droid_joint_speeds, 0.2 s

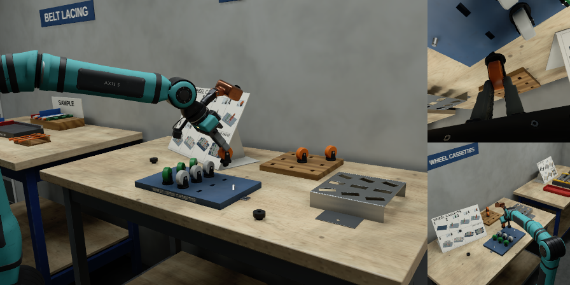R joints 7 -9 112 4 40 -6, 690 -68 130, 61 -3 -79, 6 100 0, 17. Camera 89 -1094 420, 47 85 -23, 87 -49 -4

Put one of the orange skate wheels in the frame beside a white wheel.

[0.01, 0.01, 0.16, 0.03, -0.18, -0.04, 1.00]
